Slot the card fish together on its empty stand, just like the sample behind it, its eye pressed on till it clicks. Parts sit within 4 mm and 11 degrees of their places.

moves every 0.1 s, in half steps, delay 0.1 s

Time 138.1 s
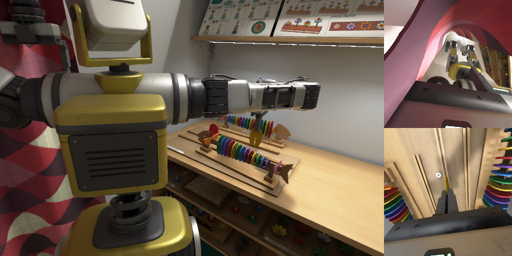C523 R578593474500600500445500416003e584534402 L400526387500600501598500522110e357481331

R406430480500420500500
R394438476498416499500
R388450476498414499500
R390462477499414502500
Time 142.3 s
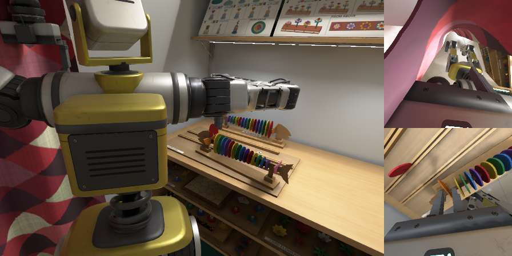C523 R533593477500600500538500407020e575540419 L400526387500600501598500522110e356481331

R500516616502588501500e432508573
R500516609503584499500
R502522597501578498500
R503524577503568499500
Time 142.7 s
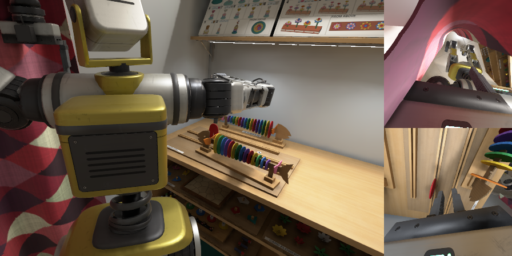C523 R533596501499600499473499404020e560542435 L400526387500600501598500522110e357482331

R500524551503554499500
R502520526503530499500
R501514509
hold
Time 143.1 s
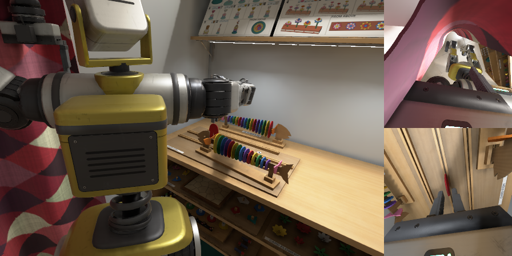C523 R533600513500600500438500422020e548544443 L400526387500600501598500522110e357481331

hold
hold
R500518500
R501532498
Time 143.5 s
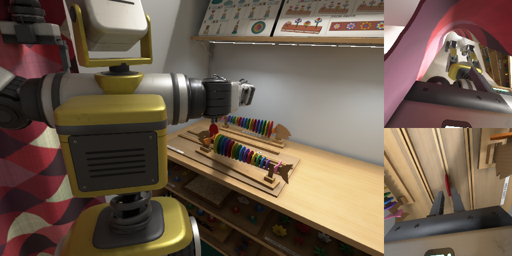C523 R533602514500600500438500422020e548544443 L400526387500600501598500522110e357481331

R501530498
R500518500500500500480
hold
R498502499
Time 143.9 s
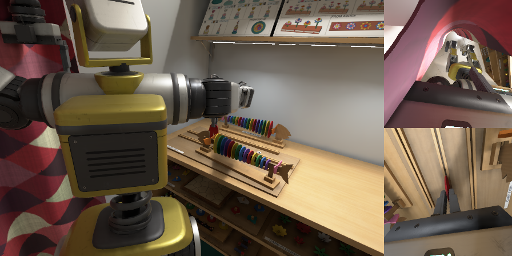C523 R533607513500600500438500422003e548546443 L400526387500600501598500522110e357482331

hold
R500496500
R500470500
R499440497500496500500
R498424480500476500500
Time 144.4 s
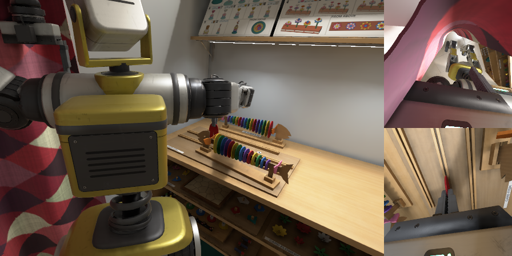C523 R533606513500600500438500422003e548545443 L400526387500600501598500522110e357482331

R497422459500452500500
R495424431499432502500
R494428408497418501500
R493436393498412499500
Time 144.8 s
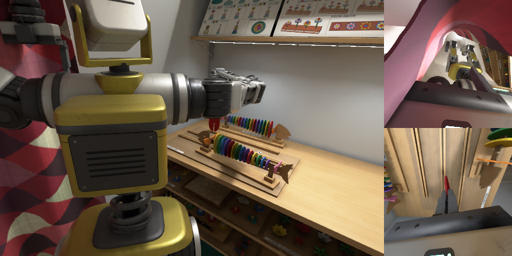C523 R532588505500600501466501406003e558539437 L400526387500600500598500522110e357481331

R490444387498410499500
R490458389498408499500
R492476394497410501500
R494506414497422501500
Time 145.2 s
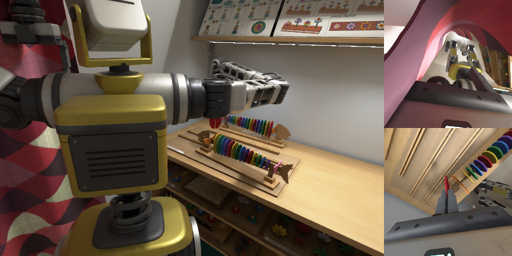C523 R530576481501600501532501405003e572536424 L400526387500600500598500522110e357481331

R494528439497436501500
R495532469498462499500
R499524491500486500500
R500514500
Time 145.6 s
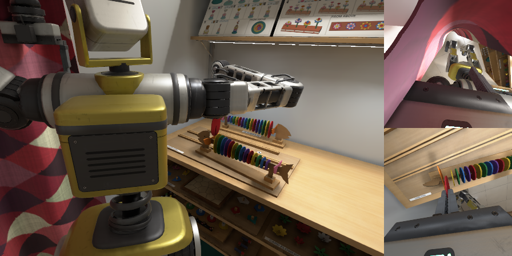C523 R529578468500600500570500429003e578536416 L400526387500600500598500522110e357481331

R500508500
R500504500
hold
hold
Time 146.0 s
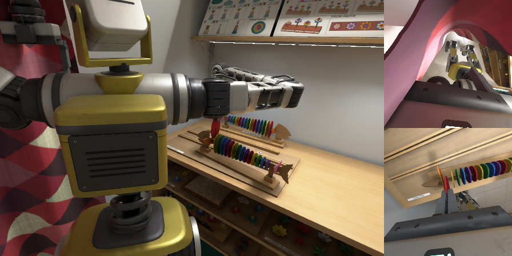C523 R529581467500600500572500431003e578536415 L400526387500600501598500522110e357481331

R502508501
R502516501
R502522501
R500526500
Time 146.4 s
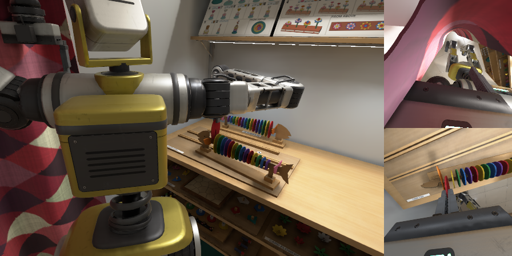C523 R529584467500600500572500431003e578537415 L400526387500600501598500522110e357482331

R499534502
R499542502
R500548500
R500548500
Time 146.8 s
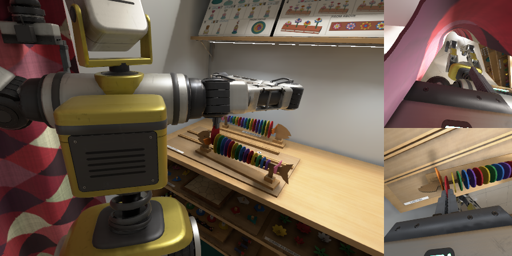C523 R529592468500600500572500431003e578538415 L400526387500600501598500522110e357482331

R500536500
R500524500
R500516500
R500510500
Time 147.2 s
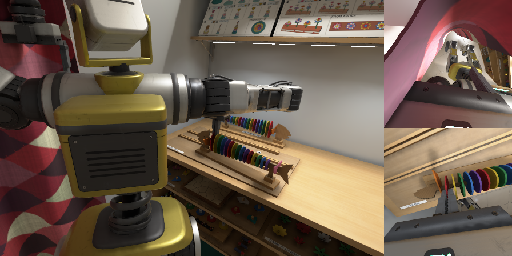C523 R529599467500600500572500431003e578540414 L400526387500600501598500522110e357482331

R500506500
hold
hold
R500502500500500500510
R500502500500500500506
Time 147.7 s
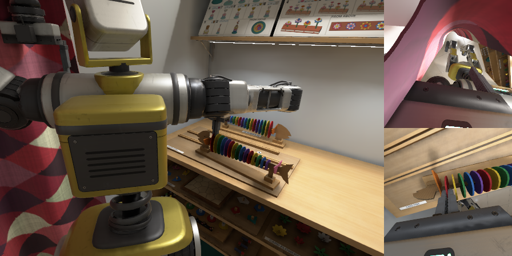C523 R529600467500600500572500431003e578540414 L400526387500600501598500522110e357481331

R500496500
R498474499e499486504
R502456501
R520464504503498499500
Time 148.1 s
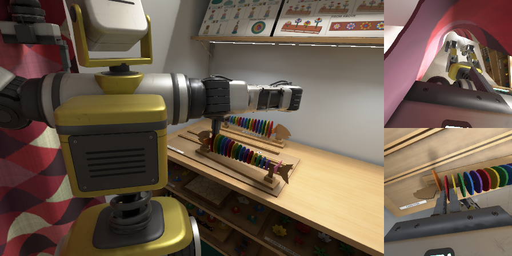C523 R529599467500600500572500431009e578539415 L400526387500600501598500522110e357481331

R544486508508494496521
R577506516518490491500
R601522520525484487500
R613534522528480484500
